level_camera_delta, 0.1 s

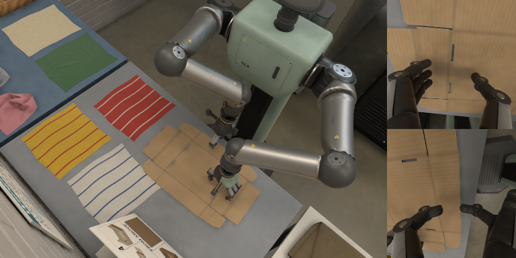R 199 1162 624, -10 99 -13, 61 17 78, 30, tips 0 -25 129, 23 102 129, 0 23 131, -23 102 129. L 206 1166 431, 0 100 0, -79 0 62, 79, tips 0 49 145, 23 -47 147, 0 -47 147, -23 -47 147. Base. Camera 1202, 7 86 50, 100 -8 0

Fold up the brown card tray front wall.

R500500500500500500499t500500500i500500500m500500500r500500500 L500505500500500500501t500500500i500500500m500500500r500500500 B500500500
